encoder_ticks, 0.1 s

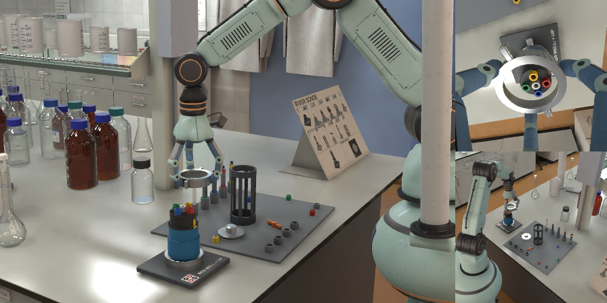R joints -29 30 93 -3 53 -106, 463 256 1020, -1 -1 -100, -73 68 0, 73, tips 0 -45 146, 38 22 146, -39 22 146. Torso joints 313. Base. Camera -303 1311 1446, 52 -81 -27, -84 -54 1
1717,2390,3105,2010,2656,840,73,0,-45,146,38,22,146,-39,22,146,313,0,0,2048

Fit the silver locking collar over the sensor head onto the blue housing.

1689,2429,3067,2014,2658,774,59,0,-29,143,19,10,142,-20,10,141,313,0,0,2048
